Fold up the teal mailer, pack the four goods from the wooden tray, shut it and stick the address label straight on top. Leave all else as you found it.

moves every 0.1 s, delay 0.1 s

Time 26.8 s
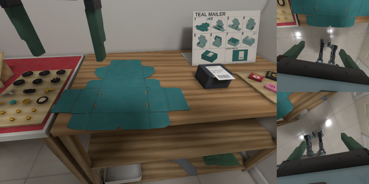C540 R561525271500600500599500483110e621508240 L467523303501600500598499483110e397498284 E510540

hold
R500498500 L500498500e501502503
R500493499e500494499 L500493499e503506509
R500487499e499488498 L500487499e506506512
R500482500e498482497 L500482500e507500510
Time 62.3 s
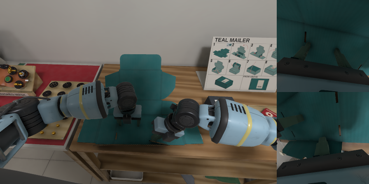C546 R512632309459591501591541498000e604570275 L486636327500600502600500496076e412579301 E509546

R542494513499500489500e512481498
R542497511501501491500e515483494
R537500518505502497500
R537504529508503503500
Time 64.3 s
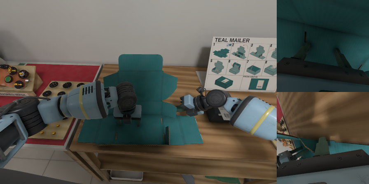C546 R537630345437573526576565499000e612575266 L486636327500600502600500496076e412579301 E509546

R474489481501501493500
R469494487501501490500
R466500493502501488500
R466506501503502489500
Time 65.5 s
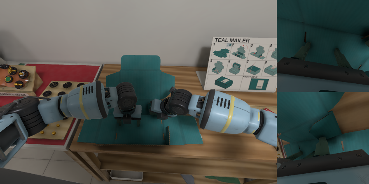C546 R511631342461584537591542499000e596571279 L486637328500600502600500496076e412580301 E509546

hold
hold
R500501501
R500501502
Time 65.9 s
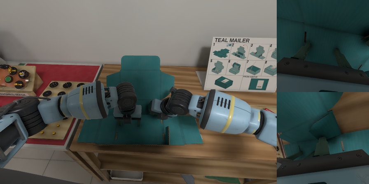C546 R511631342461584537591542499000e596571279 L486637328500600502600500496076e412580301 E509546

hold
hold
R500501501
R503499498499500501500
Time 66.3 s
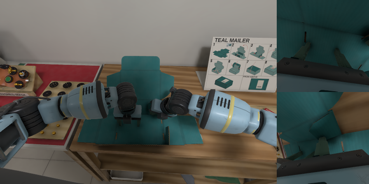C546 R511631342461584537591542499000e596571279 L486637328500600502600500496076e412580301 E509546

R514492488497499504500
R526487482495497507500
R534488486494497510500
R535491492495496511510
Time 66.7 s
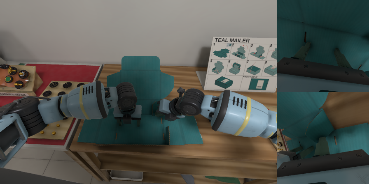C546 R519627337454583531587549499000e603570275 L486637328500600502600500496076e412580301 E509546

R529493496498494507507
R521494495501489500519
R515492489504482492500e509486498
R512488485507476486531e507480502
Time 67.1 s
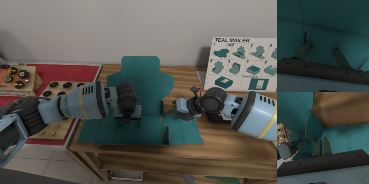C546 R530624334446581524584554509014e614568267 L486636328500600502600500496076e412579301 E509546

R508487483507473484500
R505487486507472485517
R500490490505471486500
R497492493504471486514
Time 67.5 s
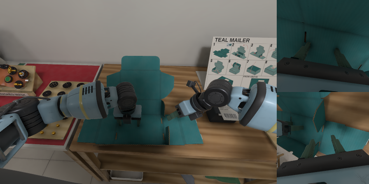C546 R533618327457589514582532548052e615560268 L486636327500600502600500496076e412579301 E509546

R494493495503471486500
R493493497502471486515e480485520
R491493498502471487500e478484520
R490493499502471487514e476486519
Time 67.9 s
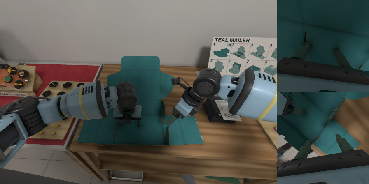C546 R530614325475597502554512583080e606553278 L486636327500600502600500496076e412579301 E509546

R489494500502470487500e474487519
R489493501502470487515
R489493501502471487500
R491492501502475489500
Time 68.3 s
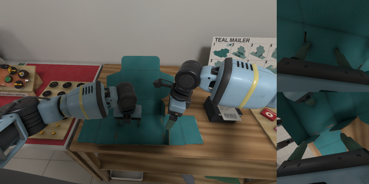C546 R526611324491600499520503598108e598549283 L486636327500600502600500496076e412579301 E509546

R495496501501485493500
hold
hold
R502508506502500501500
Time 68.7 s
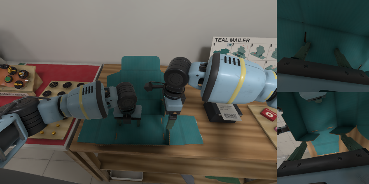C546 R524610324500600499501501600108e591546287 L486636327500600502600500496076e412579301 E509546

R503514510504500500500
R503514509503500500500
R501508506
R501509503500500500500
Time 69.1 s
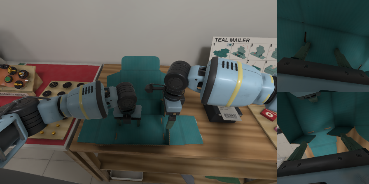C546 R525614328500600504501496600108e592548287 L486636327500600502600500496076e412579301 E509546

R501512500500500500500
R500513497500500500500
R501513495500500500478
R501514494499500500500
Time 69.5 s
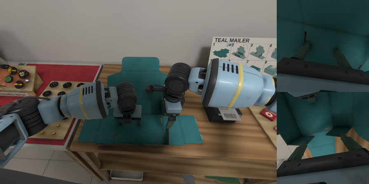C546 R525614328499600508501492600106e592549287 L486636328500600503600500496076e412580302 E509546

R501515494499500500472
R501516496
R501516497499500499482e499504500 L499508497499500500497
R501519496498500499500e498505500 L495495499499499499500
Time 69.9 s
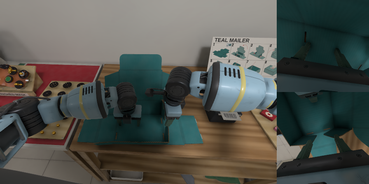C546 R525616327499599511501489599062e594549286 L486636328500600503600500496076e412580302 E509546

R501519497497500500479 L489483501499497497479
R501519497 L479480504502496489500
L468489503504498482472e441494477
L459497502505499478500
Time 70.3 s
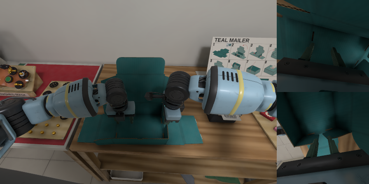C546 R525618325499599511500489599030e594550286 L479631328510599505599490500047e404578300 E509546

L457498503506499477473
L454499507506498479500
L452499514507497481483
L453501525508496483500
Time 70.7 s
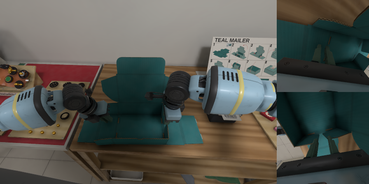C546 R525618325500599510500490599030e594550286 L460629329541590514591459500006e376575282 E509546

L457503536507496485500
L473504548504498489500
L492504553502499491500
L510504540500500491500
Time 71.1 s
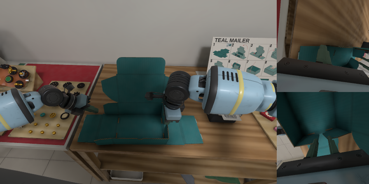C546 R525618325500599510500490599030e594550286 L446630346557578524581441500000e367571272 E509546

L519505521500500490500e516513512
L528505504500500487500e511514504
L532504495500500485500e508516498
L522503487500500490500
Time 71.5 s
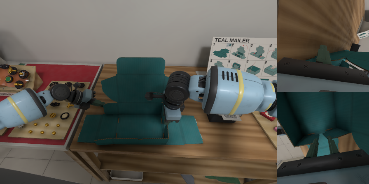C546 R525618325500599510500490599030e594550286 L454631353570567524569428500000e374578277 E509546

L510499482
L502498479500500501500
L502497477500500503500
L507497474500500505500
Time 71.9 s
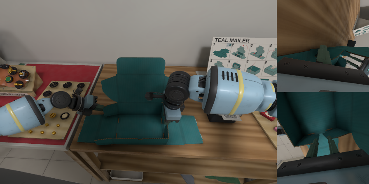C546 R525618325500599510500490599030e594550286 L458631345573564524566425500000e372579273 E509546

L514496472500500507500
L522497474500500513500e502491510
L528499480500500519500e514498521
L532500490502499522500e528509530
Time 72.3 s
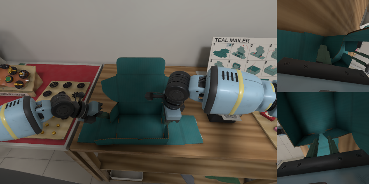C546 R525618325500599510500490599030e594550286 L467629332559577525579439499000e371575276 E509546

L532501499503497523500e539514534
L531503508504497521500e546514536
L530503516505497518500e548510533
L525504519504498513500
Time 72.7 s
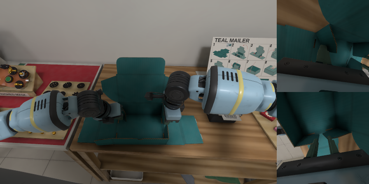C546 R525618325500599510500490599030e594550286 L478629333535588531593463499000e384579286 E509546

L518503520504499507500
L509504513
hold
L500501502500500500500
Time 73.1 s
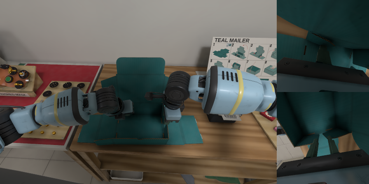C546 R525618325499599510500490599030e594550286 L484630339526590536596472499000e397581294 E509546

L500501502
hold
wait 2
L500502502
L500503503
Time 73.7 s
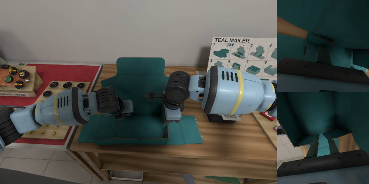C546 R525618325499599510500490599030e594550286 L484630339526590536596472499000e397581294 E509546

hold
hold
hold
L489499489497500495500
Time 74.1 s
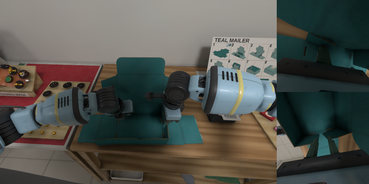C546 R525618325499599510500490599030e594550286 L484631339526590536596472499000e397581294 E509546

L476497477494501489500
L465498480493502482500
L462498488494503480500
L461499489493503490500
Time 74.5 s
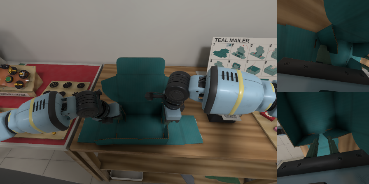C546 R525618325499599510500490599030e594550286 L474630332543585529589455500000e383580285 E509546

L461501485491503504500
L460503477489503517500e487480497
L457504469487504526500e494482504
L458504464487504529500
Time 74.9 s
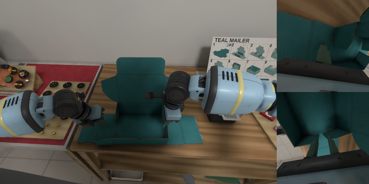C546 R525618325499599510500490599030e594550286 L457629323535592515593464502000e371571277 E509546

L463503461487504527500
L477503452492503518500
L492502447
L504503457499500502500
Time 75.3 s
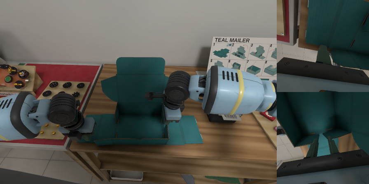C546 R525618325499599510500490599030e594550286 L444630303506600501600494500000e369568277 E509546

L515503475
L530505492e522515519
L540505504
L530503513
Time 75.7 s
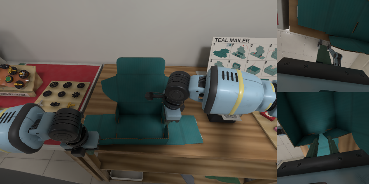C546 R525618325500599510500490599030e594550286 L453632294505600500600495500000e372572278 E509546

L515502518
L504499522
L501499524500500499500
L502498529500500496500
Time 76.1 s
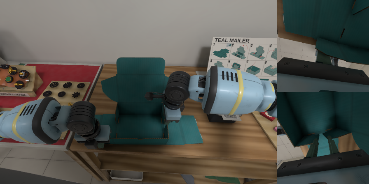C546 R525619325499599510500490599030e594550286 L459632303505600500600495500000e380575286 E509546

L507498532500500492500
L516498532500500488500
L526498528500500486500
L533499519500500488500
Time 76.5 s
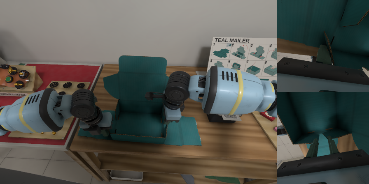C546 R525619325500599510501490599030e594550286 L463631314518598500598482500000e381575286 E509546

L537499509500500493500e520507513
R501511499 L538500497500500496500
L535501487
L526502482
